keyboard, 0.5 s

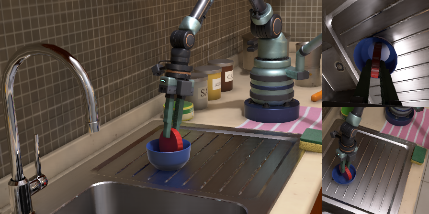R 8 399 1198, -16 97 -18, 81 24 54, 15. Camera 1381, -1 27 96, 100 4 0

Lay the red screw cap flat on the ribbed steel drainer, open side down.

> d43 r54 s9 k6 q10 j7 x15
